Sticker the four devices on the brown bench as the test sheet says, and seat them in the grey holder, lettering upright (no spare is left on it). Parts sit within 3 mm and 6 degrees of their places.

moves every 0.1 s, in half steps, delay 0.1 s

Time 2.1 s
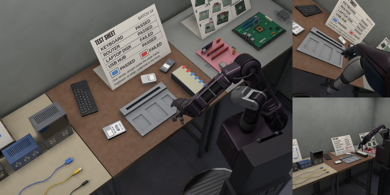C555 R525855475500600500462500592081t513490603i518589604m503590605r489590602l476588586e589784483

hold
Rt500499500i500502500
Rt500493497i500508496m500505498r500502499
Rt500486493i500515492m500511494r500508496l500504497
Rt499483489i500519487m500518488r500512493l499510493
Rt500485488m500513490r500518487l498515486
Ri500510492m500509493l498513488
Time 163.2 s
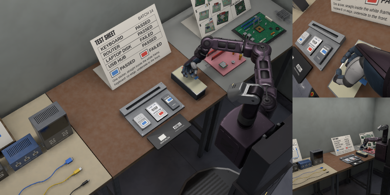C555 R547881548493554416431558543009t515524591i514555592m506536563r492534555l482533549e630838548

R539496531470564460500e530478493
R540496528470566460500e535476491
R540498528471566462500e531482493
R539504526472568463500e531490493
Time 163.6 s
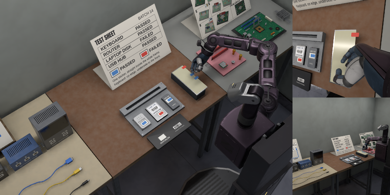C555 R554880553469542415470581551009t515524591i514555592m506536563r492534555l482533549e636835547

R540516528472568465500e535492490
R539528526472568465500
R536540523471566468500
R527548516475562471500
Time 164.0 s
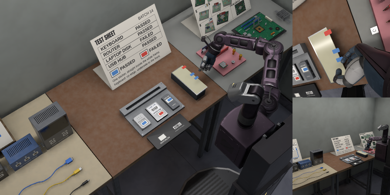C555 R561883559442537427510592539009t515524591i514555592m506536563r492534555l482533549e641834545

R510552503482542481500
R495546491492522490500
R490530489
hold
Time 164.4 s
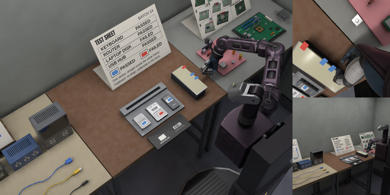C555 R562893560429537440528593524009t515524591i514555592m506536563r492534555l482533549e642837545

hold
hold
R490502489
R479508482502502499500
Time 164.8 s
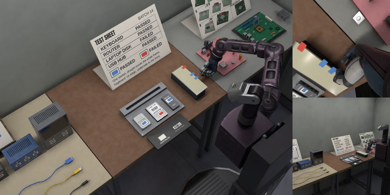C555 R561893560429537440528593524009t515524591i514555592m506536563r492534555l482533549e641837545

R475510479
R481508483
R490504489
hold
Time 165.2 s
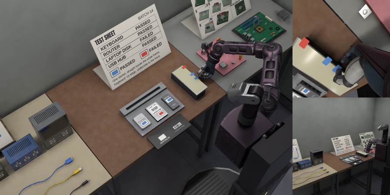C555 R558895557429538441529593524009t515524591i514555592m506536563r492534555l482533549e640837546

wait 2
Rt500505500i501495500
hold
Ri501494500
Ri501494500
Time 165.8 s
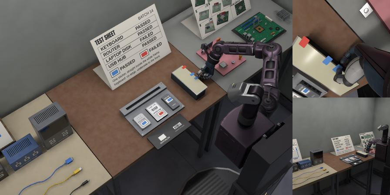C555 R558895557429538441529593524003t515528591i515551592m506536563r492534555l482533549e640837546

Ri500495500
Rt500496500i501494500
Rt500499499i500499499
Rt500503498i500496498m500500499r500500499
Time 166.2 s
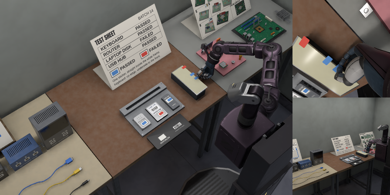C555 R558895557429538441529593524001t515527591i516545592m506536563r492534555l482533549e640837546

Rt501508497i501495496m500500497r500500497l501500498
Rt501509496i502492495
Rt500503501i500499501m500500501r500500501l500500501
Rt500501500i500500501
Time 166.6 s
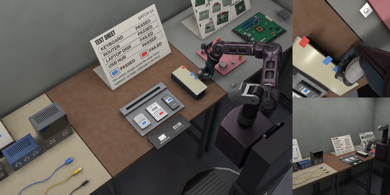C555 R558895557429538441529593524000t515531589i516542590m506536560r492534553l482533548e640837546

Rt500504499i500497499m499500500r499500500l500499500
R497500499t501507496i502493495m500500497r499500498l500500498
Rl501500498
Rt501508496i502493495m500500497r500500498l501501498
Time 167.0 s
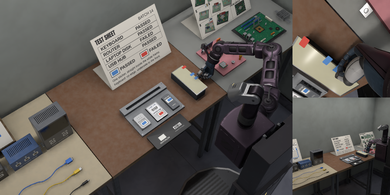C555 R557895557429538441529593524000t515532590i516542591m505536560r491534553l482533548e639837546

Rm500500497r500500498l501501498
Rr500500498
Rm500500497r500500498l500500498
Rr500500498l500500498
hold
Ri501493496m500501498r500501498l500500498
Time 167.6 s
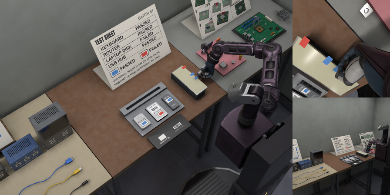C555 R557895557429538441529593524000t514532590i516542591m506536555r492534549l482534545e639837546

R499500498
hold
hold
Rr500501499l500501499
hold
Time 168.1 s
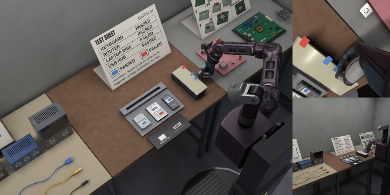C555 R558895557429538441529593524000t515532590i518541591m506537553r492536548l482535543e639837546

hold
R499496498
R499490498
R499484498
R499480498
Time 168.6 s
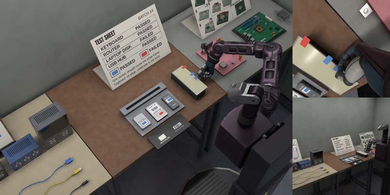C555 R558894557429538441529593524000t515532590i518541591m505537553r492536547l482535542e640837545

R499476498t502509496i500493496e498486501
R499472498
R499480498
hold
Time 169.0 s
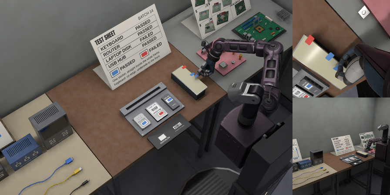C555 R558890557429538441529593524000t515533590i517541591m506537553r492536547l482535542e640834545

R499498498
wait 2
R497484492505490502500t501505498i500496498
R495468485510478505500t500500499i500499500
R490456472519460512500t500498500i500502501
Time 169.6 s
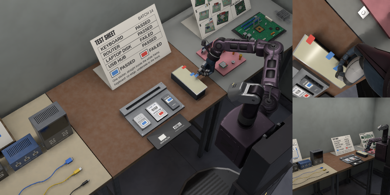C555 R557888556431538439527592527000t515532590i516541592m506537553r492536547l482535542e640833545

R487456460526444518500t500495500i500504500
R485466452532432523500t500491501i499512500m500500502r500500501l500500501
R483476449535426526500t500494500i499513499m500500505r500499504l500499502
R483488447535426526500t500498500i498511499r500499503l501498505e486494503
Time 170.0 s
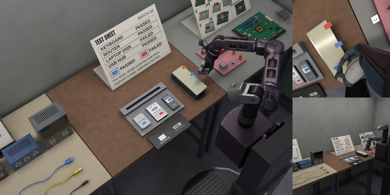C555 R556881549451543424502587548004t514526591i516549592m506537554r492536548l481535543e639832545

R483496449533426526500i498507499m500500505r500499505l500499503
R483502449533426526500m500500504r500499504
R485504446531426527500t500501500i499501500m500499504r500499504l500500501
R484504444531428527500i499499500
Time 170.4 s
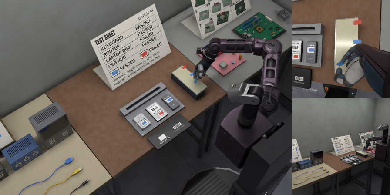C555 R554881539482556419462572558009t514526591i514558591m506537560r492534553l481533546e636832546

R484502444532428529500i500497500l501500501
R486504443533428531500i500496500r500500501l500500501
R486504443531428531500l500500501e484504504
R488504443531428531500i500497501l500500501e484502504
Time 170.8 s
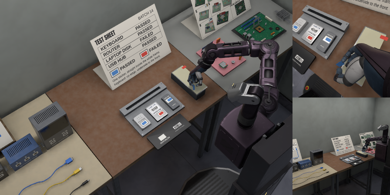C555 R551882529507571430425550544006t515526591i515555591m506536562r492534555l482533548e633834547

R488502443531428531500l500500501e484500504
R490504442531428533500i500498500l500500501
R490506442531428533500i500498500l500500501
R490508442532428535500
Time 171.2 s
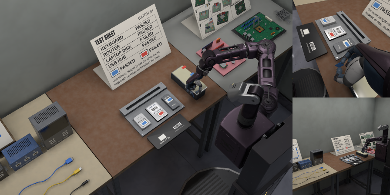C555 R550883520518586453404526510005t514527591i515553592m506536562r492534555l482533549e630834548

R491512441530430536500l501500501
R491520441531430538500
R494532443528432537500e482518502
R493542447528438535500
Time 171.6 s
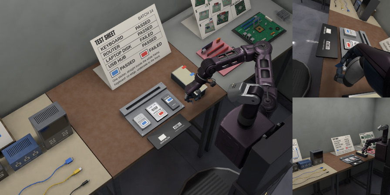C555 R548887510512597480405506468004t514527591i515551592m506536562r492534556l482533550e626838548

R494548453524446530500i499501499
R490550461517462524500
R485548469510476516500
R479538471
